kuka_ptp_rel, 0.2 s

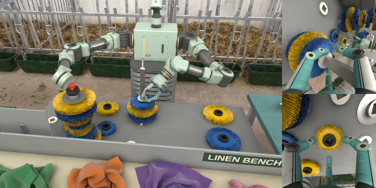R joints 93 45 -95 63 -121 107 -69, 597 -402 70, 0 0 -100, -62 -79 0, 74, tips 0 -45 147, 39 22 147, -39 23 147. L joints 75 31 -68 122 -141 79 31, 500 -29 151, 40 -62 -67, 65 -32 69, 51, tips 0 28 146, 8 -4 147, -55 -33 148. Torso joints 198. Base. Camera 1411 49 807, -82 -9 -57, -11 99 0

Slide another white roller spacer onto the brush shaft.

L: GRIP(54.1)
L: SET_index({index_x 0.2, index_y -2.5, index_z 0.2})
L: SET_middle({middle_x -3.0, middle_y -1.2, middle_z -1.0})
